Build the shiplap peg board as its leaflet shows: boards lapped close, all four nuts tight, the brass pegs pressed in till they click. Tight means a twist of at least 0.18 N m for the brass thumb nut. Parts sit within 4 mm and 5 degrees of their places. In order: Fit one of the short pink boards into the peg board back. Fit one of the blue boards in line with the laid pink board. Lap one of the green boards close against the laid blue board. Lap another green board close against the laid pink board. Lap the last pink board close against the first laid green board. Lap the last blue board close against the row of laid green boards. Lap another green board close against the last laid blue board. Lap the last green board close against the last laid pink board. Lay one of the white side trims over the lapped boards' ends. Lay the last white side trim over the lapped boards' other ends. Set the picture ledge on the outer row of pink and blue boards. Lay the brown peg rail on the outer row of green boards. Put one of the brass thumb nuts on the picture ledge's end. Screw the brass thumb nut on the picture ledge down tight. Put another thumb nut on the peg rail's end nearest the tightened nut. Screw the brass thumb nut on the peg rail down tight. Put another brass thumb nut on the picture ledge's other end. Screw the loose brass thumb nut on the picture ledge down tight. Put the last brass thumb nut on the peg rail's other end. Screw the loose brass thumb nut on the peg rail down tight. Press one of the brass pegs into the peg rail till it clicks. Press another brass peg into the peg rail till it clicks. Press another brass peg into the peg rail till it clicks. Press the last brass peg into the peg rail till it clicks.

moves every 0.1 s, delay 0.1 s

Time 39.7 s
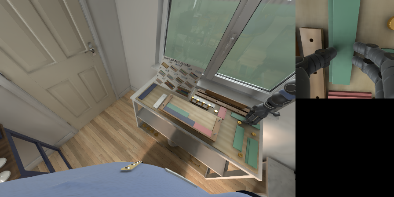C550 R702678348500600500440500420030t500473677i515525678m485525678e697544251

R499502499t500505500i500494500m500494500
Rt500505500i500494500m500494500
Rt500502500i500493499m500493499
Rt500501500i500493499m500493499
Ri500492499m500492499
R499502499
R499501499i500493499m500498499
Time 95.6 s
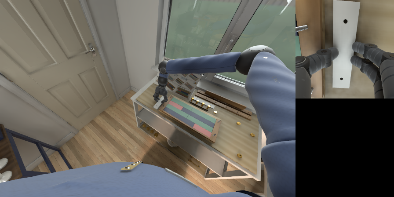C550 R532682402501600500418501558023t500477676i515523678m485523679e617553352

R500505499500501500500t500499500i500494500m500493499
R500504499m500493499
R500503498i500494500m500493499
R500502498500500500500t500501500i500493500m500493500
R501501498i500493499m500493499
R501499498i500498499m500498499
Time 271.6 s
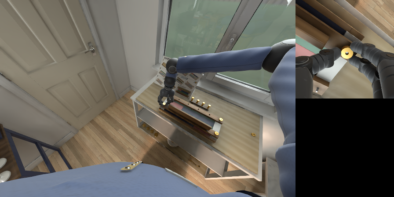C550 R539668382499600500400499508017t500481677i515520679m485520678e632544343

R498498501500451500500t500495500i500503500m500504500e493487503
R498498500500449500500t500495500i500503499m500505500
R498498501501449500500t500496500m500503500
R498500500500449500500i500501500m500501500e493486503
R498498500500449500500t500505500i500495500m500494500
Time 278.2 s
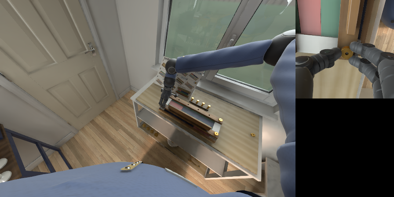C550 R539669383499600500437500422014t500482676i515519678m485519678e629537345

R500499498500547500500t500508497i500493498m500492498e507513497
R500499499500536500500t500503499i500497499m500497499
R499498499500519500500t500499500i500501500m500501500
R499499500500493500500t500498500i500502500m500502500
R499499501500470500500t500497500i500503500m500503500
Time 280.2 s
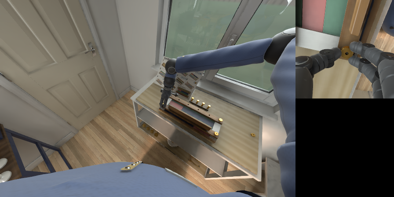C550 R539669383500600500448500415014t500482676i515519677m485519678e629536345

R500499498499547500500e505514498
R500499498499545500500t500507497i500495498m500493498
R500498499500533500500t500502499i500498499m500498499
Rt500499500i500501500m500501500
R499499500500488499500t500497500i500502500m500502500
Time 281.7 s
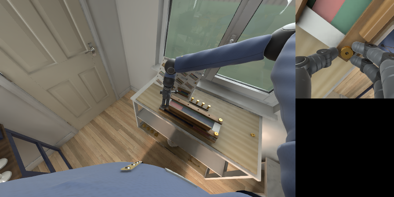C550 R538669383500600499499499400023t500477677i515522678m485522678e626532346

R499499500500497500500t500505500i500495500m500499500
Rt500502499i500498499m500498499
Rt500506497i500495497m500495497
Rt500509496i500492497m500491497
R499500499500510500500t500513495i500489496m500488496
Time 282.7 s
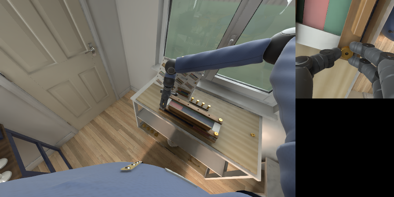C550 R539670383499600500453499411013t500483676i515518678m485518677e628536346

R499500501500549499500t500519491e504516499
R500500501500549500500i500483493
R500500501500550500500i500484494e507515497
R501500500500550500500
R500500501501539500500
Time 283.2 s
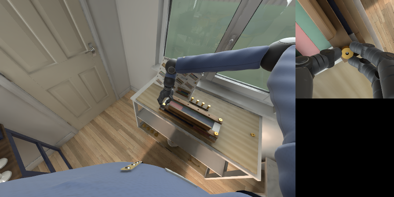C550 R539670383500600499402500480012t500483675i515518677m485518678e631543345

R500500502501525500500m500482493
R499500503500513499500
hold
hold
R499498502501499500500t500517493i500489496m500482494
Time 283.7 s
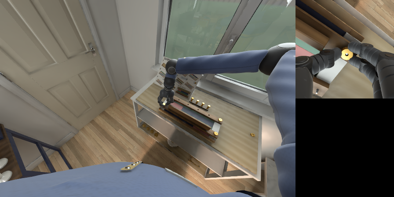C550 R539670383500600499401500511012t500483675i515515677m485519678e632547344

R499497501501496500500t500508497i500495498m500492497
R499497501500486500500t500499500i500501500m500501500e497493501
R499497502500476499500t500498500i500502500m500502500
R499497502501470499500t500497500i500503500m500503500
R498497501501467500500t500497500i500503500m500503500
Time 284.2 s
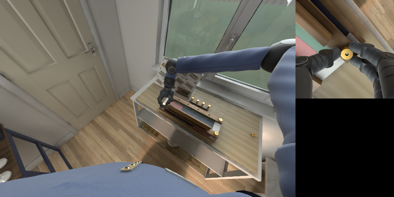C550 R539669383500600500401500486017t500481676i515518678m485522678e632544344

R498498501500461500500t500497500e496490502
R498498501500454500500t500499501i500501500m500499500
R498498501500460500500t500503501m500495500
R499500499500475500500e497494501
R499500499501489500500t500505500m500495500
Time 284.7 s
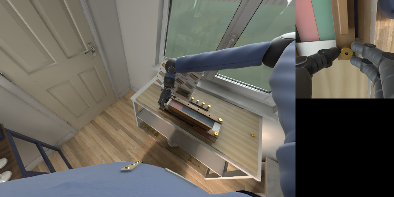C550 R539669383500600499432499427020t500479677i515521678m485521678e630539345

Rt500501500m500499500
R499499499500499500500t500509496i500494498m500494497
Rt500517493i500488496m500488495
Rt500522489i500484494m500483493
Rt500521490
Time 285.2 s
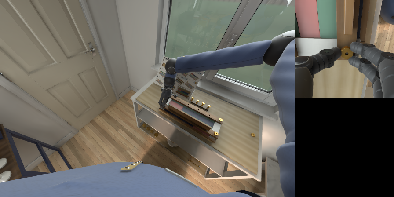C550 R539669383500600500437500423014t500482676i515518677m485519677e629537345

R498499499500508500500
R497500500500519500500
R497500501500529500500
R498500501500536500500m500483494e503511499
R499500501500540500500
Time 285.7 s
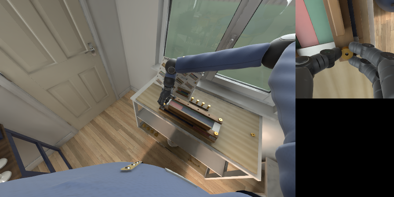C550 R539669383500600500417499445012t500483676i515517676m485519677e630540345

R499500501500542500500
R499500501500535500500
R499500501500522500500
R499500502500512500500
hold
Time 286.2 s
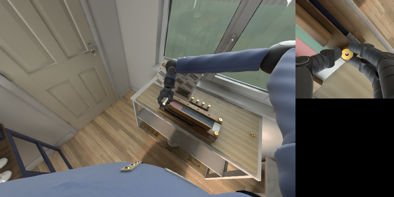C550 R539669383500600499400500496012t500483675i515516676m485520678e632545344

hold
Rt500519492i500490496
R499499502t500509496i500495498m500491497
R499499500t500499500i500501500m500500501
R499498500t500498500i500502500m500501500
R499496501t500497500i500503500m500502500
R499493501t500497500i500504500m500503500
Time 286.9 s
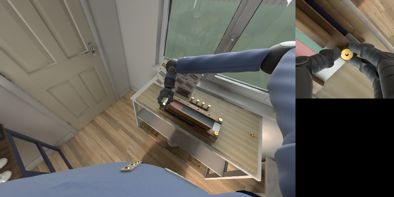C550 R539669382499600500400499498016t500481676i515517677m485521678e632546344

R500487500t500493500i500506500m500505499e501489499
R501480499i500507501m500504500e499475499
R504475497500499500500t500495501i500505501m500502500e500466497
R518475491500493500500e515470487
R534477486500487500500e530477477
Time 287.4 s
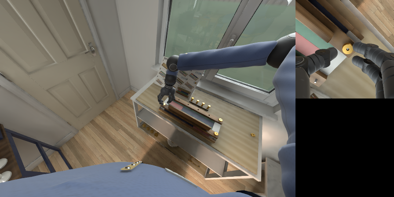C550 R541662382500600500400500498029t500474676i515526678m485526678e632536343

R549487481500483500500t500499500e542486468
R555495478500481500500
R557499477500480499500
R558499477500480499500e544495458
R557499477499480499500e543496456
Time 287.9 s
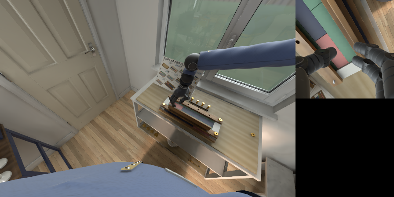C550 R565656373499600501405500468031t500472677i515526678m485526678e653528326

R557498477499480499500e541497454
R555499478500480499500e539503453
R554499478500481500500e538508450
R554499478499481500500
R556498478500480499500
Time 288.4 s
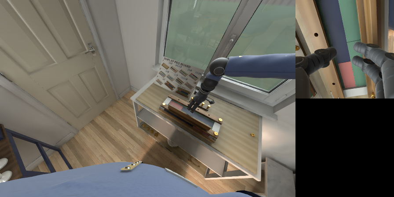C550 R595657362499600500423499436031t500472677i515526678m485526678e674528302

R557498477500480499500e529502446
R558499476500480499500e525503447
R558498477500480499500e523504446
R557498477500480499500e521506446
R558499477500479499500e518508447
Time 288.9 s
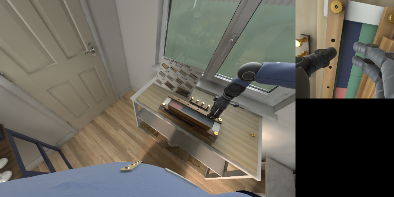C550 R625656350499600500451499413031t500472677i515526678m485526678e689530273

R557499477500479499500e515508449
R557499477500480498500e512509452
R557498477500480498500e510510453
R558498477500480499500e508511454
R558499477500480499500e506512457
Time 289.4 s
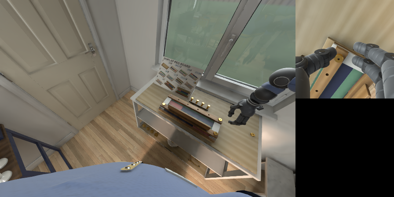C550 R656657338500600500486500401031t500472677i515526678m485526678e697534246

R558498477500479499500e504512461
R557499477500479498500e503513463
R556504478500480498500e502513468
R554512479500481498500e501513475
R543526483500485499500e500510488
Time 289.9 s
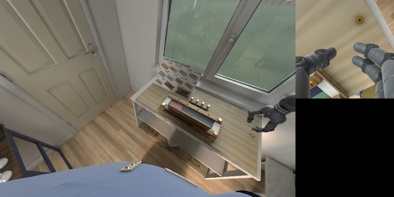C550 R687658327499600500523500403031t500472677i515526678m485526678e699540225

R528538489500490499500
R514537495500495498500
R504529498e501510508
R499515500
R498505499
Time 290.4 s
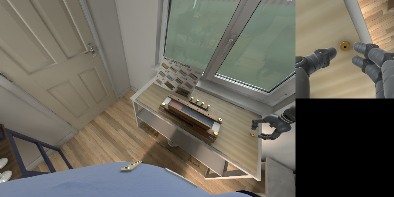C550 R701674322500600499539499408031t500472677i515526678m485526678e699545223

hold
hold
hold
hold
hold
R498498501
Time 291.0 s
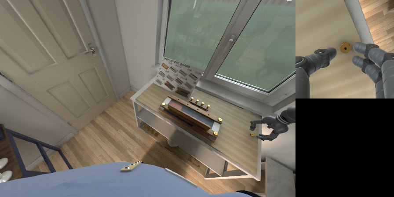C550 R701676322501600499539499408031t500472677i515526678m485526678e699546223

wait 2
R499498499
hold
R499500499500498500500
R499504499500493500500
R499508498500491500500e501507502
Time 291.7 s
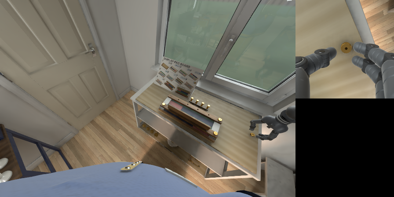C550 R700676322501600499540499408031t500472676i515526678m485526678e699546223

R499511498e501509502
R499511499e501509504
R498509500e501506505
R498507499t500505500i500496500m500495500e500505504
R499503499
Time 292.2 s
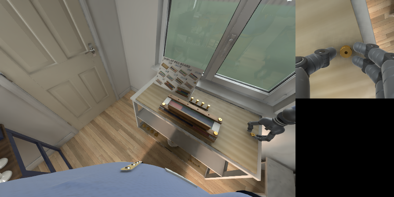C550 R700682322500600499547499412031t500472677i515526678m485526678e699549225

Rt500505500m500495500
Rt500505500i500496500m500495500
Rt500505500i500496500m500495500
Rt500505500i500496500m500495500
Rt500499500i500496500m500499500
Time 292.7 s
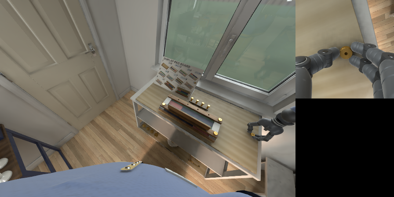C550 R700683322500600500547499412019t500479677i515520678m485519678e699549225

Rt500502499i500499500m500498499
Rt500510496i500494498m500493497
R499496500t500517493i500490496m500488495
R499490500t500520492i500487495m500485495
R498480500i500487495
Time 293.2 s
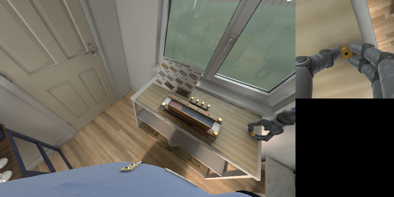C550 R700683322500600499547499412014t500482676i515518678m485518678e699549224

R494470502500498500500t500517493i500487495m500484494
R486459507500495500500
R474457515500491500500
R460469524499487500500
R449483531499483500500e499489539
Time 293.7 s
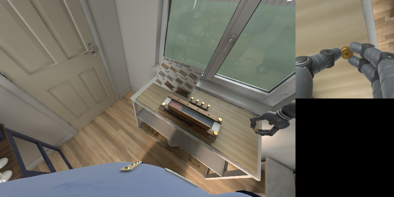C550 R693666326501600501555500416013t500482676i515518677m485518678e699547222

R445493534499481500500e498489545
R444497533500481500500e496493546
R444498532500482501500e494493548
R444497533500481501500
R444498533500481500500
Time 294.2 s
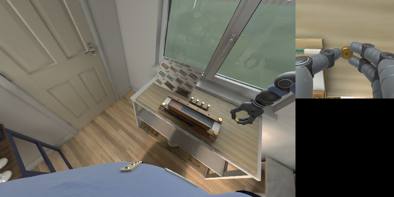C550 R665663344501600500579499439013t500482676i515518677m485518678e697542245

R444499533500481500500
R444498533500481501500e485495552
R445498533500481501500e482495553
R445498533500481501500e480496552
R444498533500481500500e477497553
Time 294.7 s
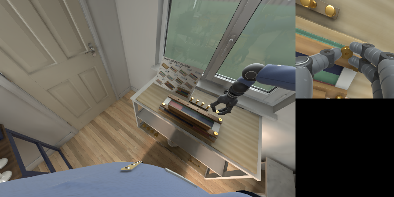C550 R636663361501600499595499470013t500482676i515518677m485518678e690539274

R444498533501481500500e475497551
R444497533501482500500e472498551
R445498532500482501500e470498549
R445498533500481501500
R445499533500481500500
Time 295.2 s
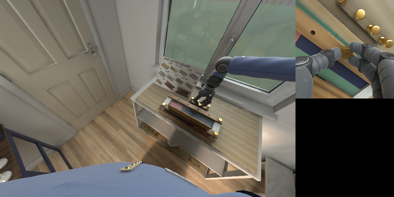C550 R608663379500600499600500504013t500482676i515518677m485518678e675536302

R445498533501481500500
R444498533501481500500
R444498533501481500500e457498543
R444498533501481500500e455498541
R447498532501482500500e455498537
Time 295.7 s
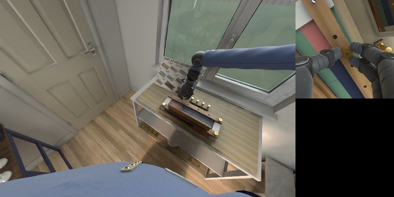C550 R579663396501600499592499538013t500482676i515518677m485518678e653535327

R450498529500483500500
R458500525500486500500
R471504517501491501500
R484507509501495501500
hold
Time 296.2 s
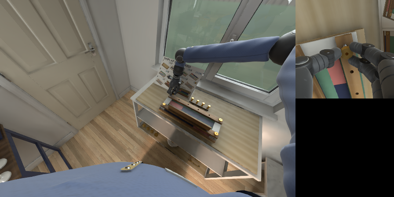C550 R559665409501600499580500560013t500482676i515518677m485518678e633535342

R498500500501499500500t500515494i500486495m500483493
hold
hold
R499499499
hold
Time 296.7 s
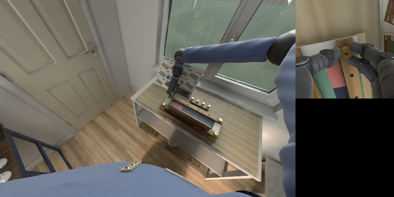C550 R558665410500600500579500561013t500482676i515517677m485517678e631536343

R499500498
R499499497
hold
hold
hold
R500500500500498500500
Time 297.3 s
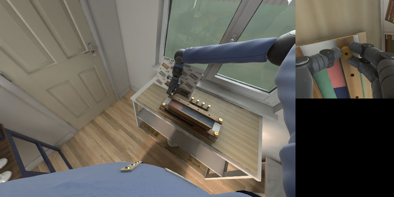C550 R558666409500600500579500561013t500482676i515517677m485517678e632536343

R501501500500496500500
R501502500500496500500
R500502499
R499503499
R499504499
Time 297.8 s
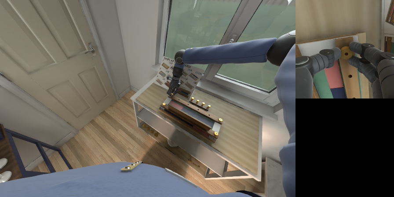C550 R559667409500600500576500564013t500482676i515517677m485517678e632536343

R499505499
R499506499
hold
hold
hold
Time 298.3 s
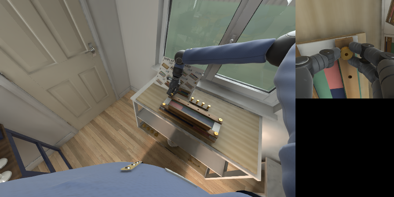C550 R559667410500600500576500564013t500482676i515517677m485517677e632537344

R499501498
R499498498
R499495499
R499493499
hold
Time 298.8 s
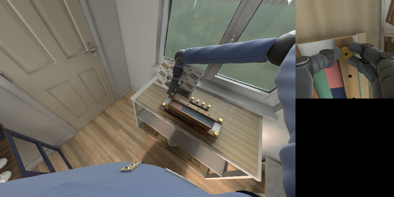C550 R559666409500600500576500564013t500481676i515516677m485517677e632536343

hold
hold
hold
R498500499
R498502499
R498503499
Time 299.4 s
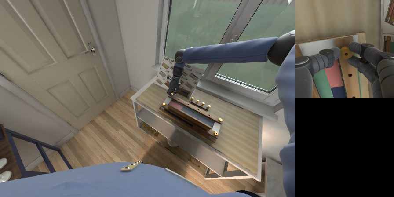C550 R558666409500600500576500564013t500481676i515516677m485517677e632536343

R499503499
R499503499
R499503499
R499502500
R499501500
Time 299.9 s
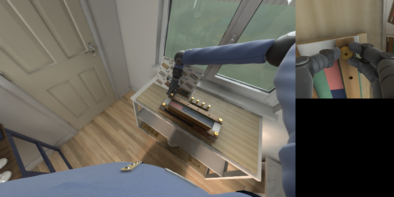C550 R558668409500600500576500564013t500481676i515516677m485517677e632537343

Rt500518493i500489496m500486495
hold
hold
R499499499500520500500t500516493i500491496m500488495
R498498499500540500500t500514494i500493497m500489496
R498498500500550500500m500490496
